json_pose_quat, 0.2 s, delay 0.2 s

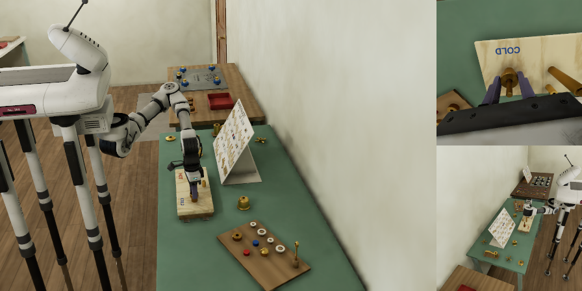R 535 -91 85, 0 0 -100, -14 99 0, 35. Base. Camera 475 -1448 1027, 11 88 -47, 99 -14 -3
{"arm": {"position": [0.535, -0.091, 0.085], "rotation": [0.001, -0.069, 0.998, 0.000], "gripper": 0.035}, "base": [0.000, 0.000, 0.000]}

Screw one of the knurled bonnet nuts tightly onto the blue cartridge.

{"arm": {"position": [0.537, -0.092, 0.086], "rotation": [0.001, -0.497, 0.868, 0.001], "gripper": 0.024}}
